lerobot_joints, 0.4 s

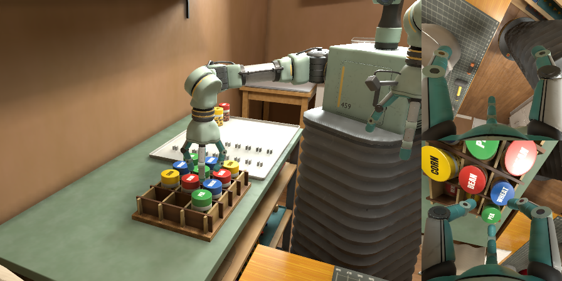R joints 84 28 -78 88 -139 123 81, 550 -141 152, 1 0 -100, -42 91 -1, 64, tips 0 -40 146, 35 20 146, -34 20 146. L joints 110 58 -69 133 -108 138 -59, 303 258 327, 0 0 -100, 0 -100 0, 142, tips 0 82 147, 71 -41 147, -71 -41 147. Torso joints 355. Base. Camera 1000 619 594, -49 -79 -37, -85 53 0
{"right_j1.pos": 83.9, "right_j2.pos": 27.9, "right_j3.pos": -77.7, "right_j4.pos": 87.8, "right_j5.pos": -138.9, "right_j6.pos": 122.7, "right_j7.pos": 81.2, "right_grip.pos": 45, "right_thumb_x.pos": 0.0, "right_thumb_y.pos": -39.8, "right_thumb_z.pos": 146.0, "right_index_x.pos": 34.7, "right_index_y.pos": 19.9, "right_index_z.pos": 146.4, "right_middle_x.pos": -34.2, "right_middle_y.pos": 19.8, "right_middle_z.pos": 146.4, "left_j1.pos": 109.7, "left_j2.pos": 57.6, "left_j3.pos": -69.4, "left_j4.pos": 133.2, "left_j5.pos": -108.2, "left_j6.pos": 138.4, "left_j7.pos": -59.5, "left_grip.pos": 100, "left_thumb_x.pos": 0.0, "left_thumb_y.pos": 82.0, "left_thumb_z.pos": 146.6, "left_index_x.pos": 71.1, "left_index_y.pos": -41.1, "left_index_z.pos": 146.5, "left_middle_x.pos": -71.1, "left_middle_y.pos": -41.0, "left_middle_z.pos": 146.5, "t1.pos": 354.6, "forward.pos": 0.0, "left.pos": 0.0, "turn_left.pos": 0.0}

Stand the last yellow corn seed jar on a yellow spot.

{"right_j1.pos": 81.8, "right_j2.pos": 48.5, "right_j3.pos": -75.7, "right_j4.pos": 108.8, "right_j5.pos": -135.8, "right_j6.pos": 123.5, "right_j7.pos": 81.4, "right_grip.pos": 45, "right_thumb_x.pos": 0.0, "right_thumb_y.pos": -39.5, "right_thumb_z.pos": 146.0, "right_index_x.pos": 34.9, "right_index_y.pos": 20.0, "right_index_z.pos": 146.3, "right_middle_x.pos": -33.5, "right_middle_y.pos": 19.6, "right_middle_z.pos": 146.4, "left_j1.pos": 109.7, "left_j2.pos": 57.7, "left_j3.pos": -69.4, "left_j4.pos": 133.2, "left_j5.pos": -108.2, "left_j6.pos": 138.4, "left_j7.pos": -59.6, "left_grip.pos": 100, "left_thumb_x.pos": 0.0, "left_thumb_y.pos": 82.0, "left_thumb_z.pos": 146.6, "left_index_x.pos": 71.1, "left_index_y.pos": -41.1, "left_index_z.pos": 146.5, "left_middle_x.pos": -71.1, "left_middle_y.pos": -41.1, "left_middle_z.pos": 146.5, "t1.pos": 354.5, "forward.pos": 0.0, "left.pos": 0.0, "turn_left.pos": 0.0}
